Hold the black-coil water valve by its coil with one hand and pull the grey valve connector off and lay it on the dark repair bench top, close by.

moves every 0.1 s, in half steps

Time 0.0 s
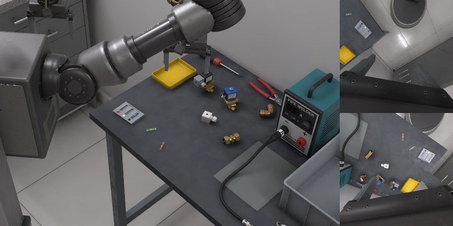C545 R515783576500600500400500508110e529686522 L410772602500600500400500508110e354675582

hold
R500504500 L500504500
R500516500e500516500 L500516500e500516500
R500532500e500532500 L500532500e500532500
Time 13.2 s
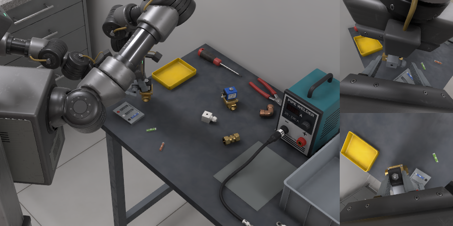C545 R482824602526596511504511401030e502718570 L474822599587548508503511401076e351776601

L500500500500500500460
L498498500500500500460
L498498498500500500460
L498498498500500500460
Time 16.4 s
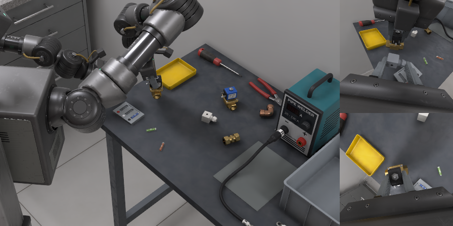C545 R492823606525596513517509402030e508719565 L467824602585552511507509401048e346775603

R603496538496464496500 L543528534494490494500
R610494542496460494500 L557532540492488492500
R612494542496458494500 L564534544492486492500
R610494540496460494500 L559534538494486492500
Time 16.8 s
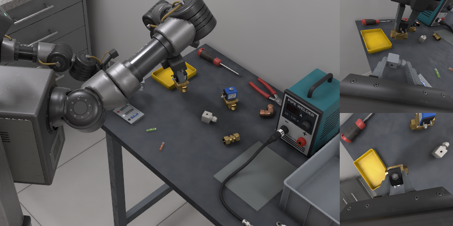C545 R514823615524596516543504410030e516721558 L479831610586548515515503401048e356782598

R605494538496462494500e523522481 L549534532494490494500
R589500535496466496500 L533534523496492494500
R573508529498472496500 L521534515
R547518518498480496500 L508530506
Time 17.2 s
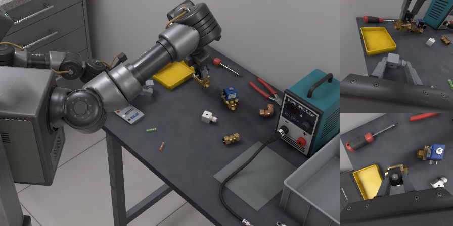C545 R531825621522596518562501421030e520726556 L486838615587546517519500402048e365788591

R524526511 L500526502
R508530504500496498500 L498516498
R500528502 L498510498
R498520498
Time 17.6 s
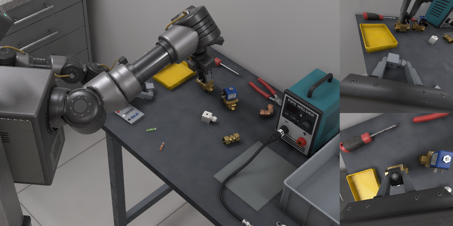C545 R534831622522596518564500423030e520730558 L486841615587546517520500402048e366790589

R498510498 L498502500
R498502498
hold
L498498498
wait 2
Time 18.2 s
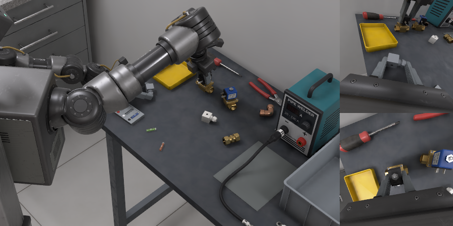C545 R534833622522596518564500423030e520731558 L486841615587546518520500402048e366790589

hold
hold
hold
L498496498
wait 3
R498498500500500500535 L498500500500500500527
hold
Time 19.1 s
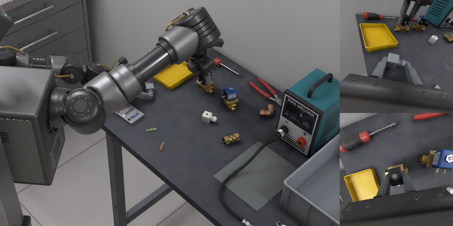C545 R534833622522596518564500423030e520731558 L486841615587546518520500402048e366790589

L498498498
L498498498
R500500498
hold
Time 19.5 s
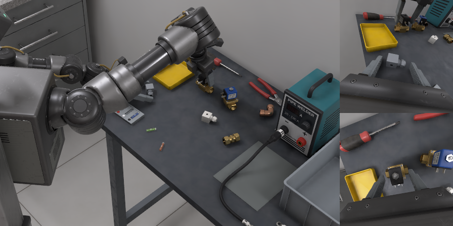C545 R533833622522596518564500423065e520731558 L485841614587546518520500402075e366790589

hold
hold
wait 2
R498496500 L498496500
R498490498 L494492498
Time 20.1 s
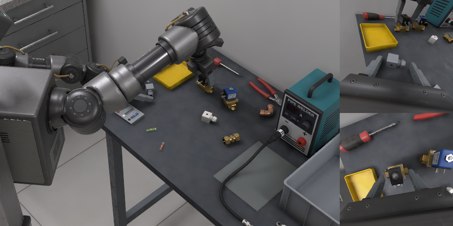C545 R533832622522596518564500423065e520731558 L485841614587546518520500402075e366790590

R496476496 L486482497
R494464494 L478472495
R490448490 L470458493
R487432486 L464444489
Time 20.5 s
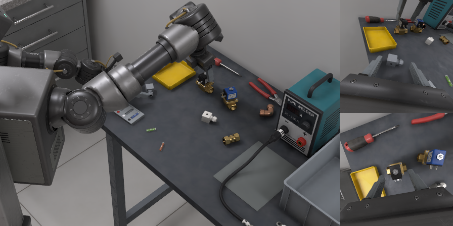C545 R532824621522596519564500423065e520727556 L481834613587546518520500402075e360788594

R481420479 L457434484
R477414471 L453426480
R475416467 L455426480
R477424469 L461432481
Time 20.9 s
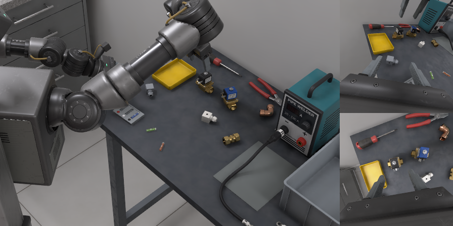C545 R528808615522596519564500423065e520717548 L472820609587546518520501402075e350780601

R481440477e503472468 L469448485
R487460484e503484478 L480464489
R492478490e502490488 L490482492
Re498494496 L498492498
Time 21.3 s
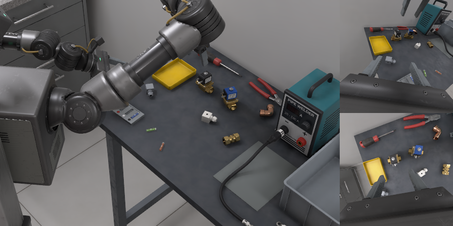C545 R525801612522596519564500423065e521713543 L468814607587546518520501402075e345775604

hold
hold
hold
hold
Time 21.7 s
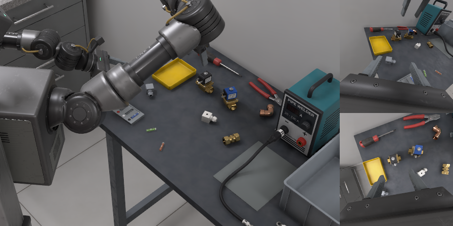C545 R525801612522596518564500423065e520712543 L468814607587546518520500402075e345775604

hold
hold
L500500500
hold
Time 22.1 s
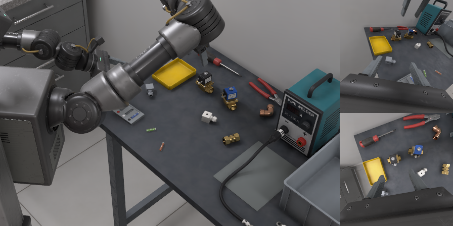C545 R525801612522596518564500423065e520712543 L468814607587546518520500402075e345775604

hold
L500500500
done
